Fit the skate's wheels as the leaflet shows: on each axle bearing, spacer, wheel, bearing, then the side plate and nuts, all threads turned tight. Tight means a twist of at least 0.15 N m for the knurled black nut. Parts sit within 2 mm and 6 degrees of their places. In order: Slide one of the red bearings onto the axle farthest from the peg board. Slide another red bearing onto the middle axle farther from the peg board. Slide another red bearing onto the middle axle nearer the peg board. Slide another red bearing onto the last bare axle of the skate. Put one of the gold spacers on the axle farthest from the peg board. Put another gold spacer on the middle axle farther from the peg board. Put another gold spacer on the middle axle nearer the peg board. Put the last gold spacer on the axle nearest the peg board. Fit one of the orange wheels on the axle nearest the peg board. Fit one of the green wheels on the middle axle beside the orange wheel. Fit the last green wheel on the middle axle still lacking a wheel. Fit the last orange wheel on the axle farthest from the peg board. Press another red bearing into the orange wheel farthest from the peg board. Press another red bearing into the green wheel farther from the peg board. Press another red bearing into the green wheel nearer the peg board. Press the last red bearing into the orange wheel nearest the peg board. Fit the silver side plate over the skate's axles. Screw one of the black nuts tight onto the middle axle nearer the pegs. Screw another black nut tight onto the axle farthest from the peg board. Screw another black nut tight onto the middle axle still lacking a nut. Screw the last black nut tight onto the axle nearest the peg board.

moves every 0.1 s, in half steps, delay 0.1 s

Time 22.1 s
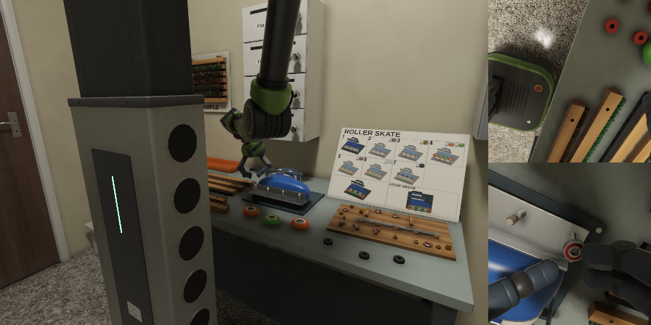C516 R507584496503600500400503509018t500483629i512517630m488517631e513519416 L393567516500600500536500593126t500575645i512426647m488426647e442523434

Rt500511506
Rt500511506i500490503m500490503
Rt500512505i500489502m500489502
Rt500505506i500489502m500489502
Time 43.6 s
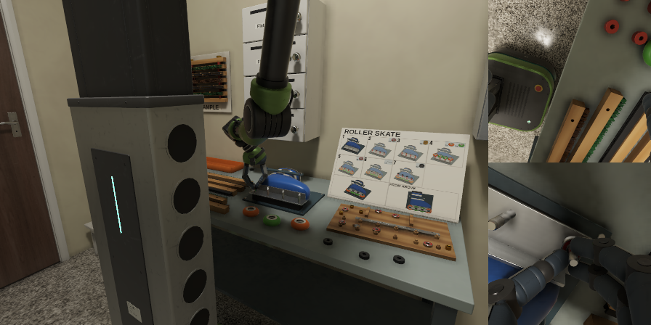C516 R508592497500600500400500504000t500491645i512509645m488504646e513519416 L393567515500600500536500593126t500575645i512426647m488426647e442523434

R504534495i500506505m500500499
R504538495i500501504m500507502
R505542494t500499501i500496503m500508502
R507540495t500500501i500493502m500507502
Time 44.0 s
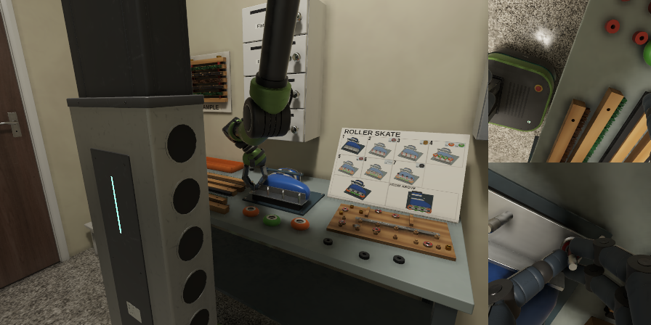C516 R507593497500600500400500504000t500491645i512508644m488502644e513518417 L393567515500600500536499593126t500575645i512426647m488426647e442523434

hold
Rt500501500i500503504m500511504
Rt500503500i500504505m500515506
Rm500520507
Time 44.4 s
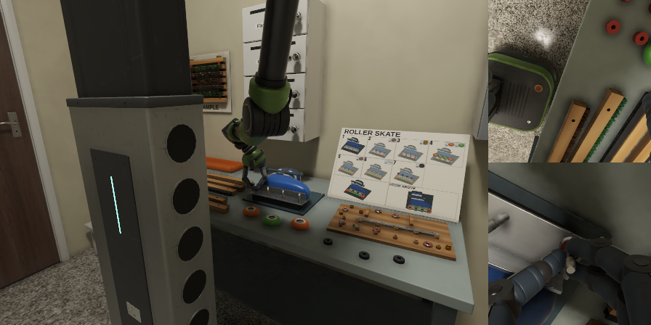C516 R507594497500600500400500504000t500490646i512506644m488503644e513518418 L393567515501600500536499593126t500575645i512426647m488426647e442523434

Rt500504499i500503504m500521506
R508520494t500482497i500536503m500522489
R507498495t500476484i500537502m500512480
R505474494t500474489
